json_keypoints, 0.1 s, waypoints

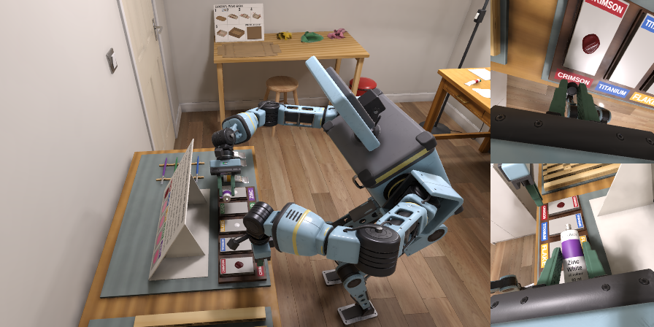R 642 -18 143, 10 79 -61, 99 -12 0, 33. L 579 232 72, -3 -4 -100, -3 -100 4, 17. Base. Camera 736 840 972, -15 -77 -63, -98 20 -1
{"right": {"points": [630.0, -112.5, 216.3, 615.4, -14.9, 143.1, 668.0, -21.5, 143.0]}, "left": {"points": [582.2, 237.3, 192.1, 578.4, 213.6, 73.1, 579.5, 250.5, 71.5]}, "base": [0.0, 0.0, 0.000]}

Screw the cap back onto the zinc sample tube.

{"right": {"points": [629.4, -112.5, 216.4, 616.1, -15.3, 142.8, 667.0, -21.7, 143.0]}, "left": {"points": [607.4, 233.5, 206.4, 607.6, 176.4, 99.4, 587.2, 202.5, 90.9]}, "base": [-0.3, 0.5, 0.000]}
